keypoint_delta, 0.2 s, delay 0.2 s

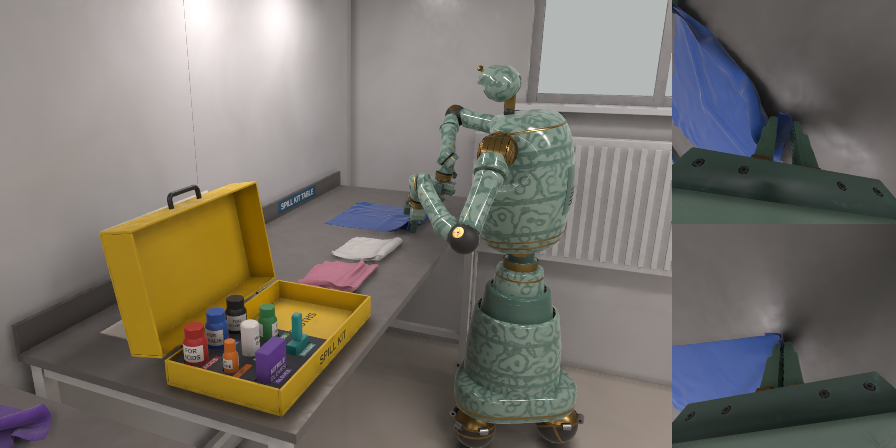R 406 644 2299, -17 98 8, 88 19 -43, 3. L 278 643 2037, -4 87 49, -3 49 -87, 19. Base. Camera 667, 0 30 96, 100 1 0

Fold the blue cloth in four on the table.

R499494500485503509565505469 L503496489500505491500495510 B500500500
